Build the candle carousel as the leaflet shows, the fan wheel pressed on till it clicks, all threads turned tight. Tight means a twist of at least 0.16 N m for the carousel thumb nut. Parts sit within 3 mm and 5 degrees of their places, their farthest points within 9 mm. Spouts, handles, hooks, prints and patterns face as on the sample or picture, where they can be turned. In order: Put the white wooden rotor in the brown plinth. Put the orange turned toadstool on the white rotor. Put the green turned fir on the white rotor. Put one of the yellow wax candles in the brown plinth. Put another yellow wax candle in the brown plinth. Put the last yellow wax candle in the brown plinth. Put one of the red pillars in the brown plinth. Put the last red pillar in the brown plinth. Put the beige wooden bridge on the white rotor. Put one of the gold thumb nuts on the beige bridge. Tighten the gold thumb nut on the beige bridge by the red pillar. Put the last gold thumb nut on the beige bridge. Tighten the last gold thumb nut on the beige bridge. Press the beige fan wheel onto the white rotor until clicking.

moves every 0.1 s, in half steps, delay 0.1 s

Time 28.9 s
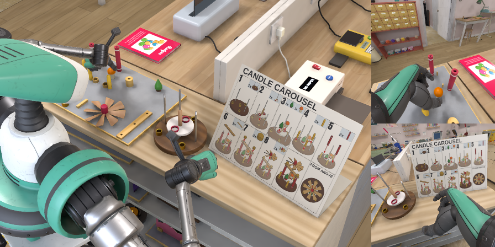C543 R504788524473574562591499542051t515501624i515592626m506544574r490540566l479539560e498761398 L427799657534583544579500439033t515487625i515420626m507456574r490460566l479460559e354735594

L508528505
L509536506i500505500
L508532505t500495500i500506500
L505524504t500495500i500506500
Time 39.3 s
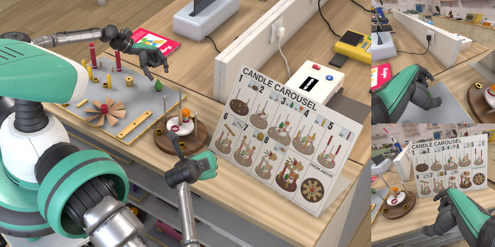C543 R504788524473574562591499542051t515501624i515592626m506544574r490540566l479539560e499761398 L472794640544577454427500431032t515486624i515421626m506456574r490460566l479461560e367741596

L486518523500490500500e497502499
L495520508500494500500e502506499
L502516499
hold
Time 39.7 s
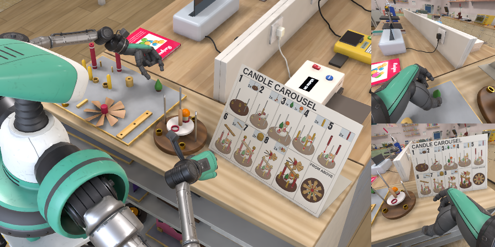C543 R504788524473574562591499542051t515501624i515592626m506544574r490540566l479539560e498761398 L471797643547577456431500428032t515486624i515421626m506456574r490460566l479461560e367741596

hold
hold
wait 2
L503520498t500495500i500505500
L507542496
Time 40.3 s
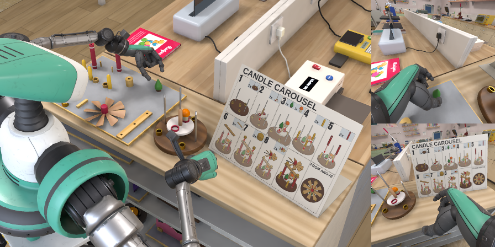C543 R504788524473574562591499542051t515501624i515592626m506544574r490540566l479539560e498761398 L471799643547577456431501428031t515485624i515421626m506456574r490460566l479461560e368742596

L510556494t500495500i500506500
L510550494t500496500i500506500
L506540494t500496500i500506500
L502526496t500496500i500506500
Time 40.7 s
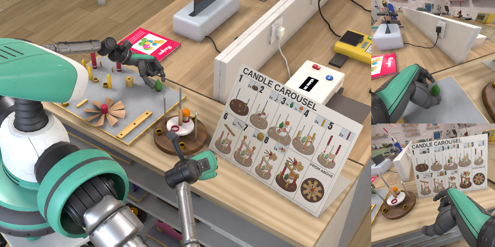C543 R504788524473574562591499542051t515501624i515592626m506544574r490540566l479539560e498761398 L472809642546577456431500428021t515479625i515429626m506456574r490460566l479461560e371747595

Lt500496500i500506500
Lt500495500i500506500
Lt500495500i500506500
L500500500t500495500i500507500
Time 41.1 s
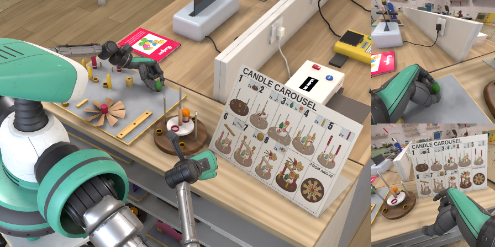C543 R504788524473574562591499542051t515501624i515592626m506544574r490540566l479539560e498761398 L473810641547577456431500428015t515475625i515434626m506456574r490460566l479461560e371748594

Lt501495499i501506498l500500499
Lt501490497i502511496m500500497r500500497l500500498
Lt501485495i502515494l501500497
L500490500i502514496m500500497r500500497
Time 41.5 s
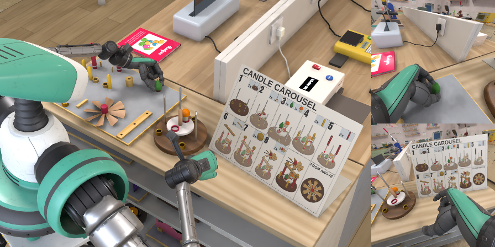C543 R504788524473574562591499542051t515501624i515592626m506544574r490540566l479539560e498761398 L473810641547577456431500428013t515475624i516437625m506456572r490460564l479461558e372748594

L500470500t501484496i502514496m500500497r500500497l501499497
L499442498499498498500m500500497r500500497
L500416496500492500500m500500497l500500498e468450509
L500398488500484500500m500500497r500500497l500500498e458434508
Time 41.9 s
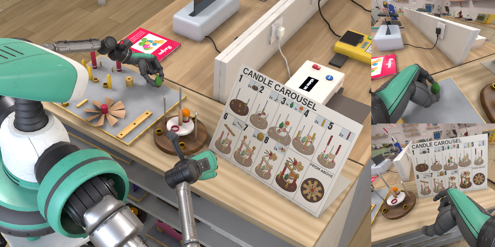C543 R504788524473574562591499542051t515501624i515592626m506544574r490540566l479539560e498761398 L473803641547576456432501427013t515474624i515436626m506456569r490460561l479460555e370746595

L504392476500476500500
L506398461498472501500m500500497r500499497l500499498
L511406446497470502500
L514418432497468502500m500500497l500499498
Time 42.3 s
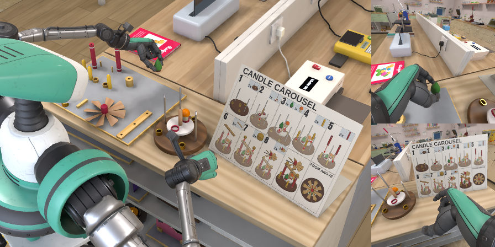C543 R504788524473574562591499542051t515501624i515592626m506544574r490540566l479539560e498761398 L474780634554577466447500415013t515474624i515436626m506456565r490459558l478460553e358730595

L519432417498466501500
L521446406498462501500m500499498r500499499l500499499
L526460394498462501500
L528476390498460501500
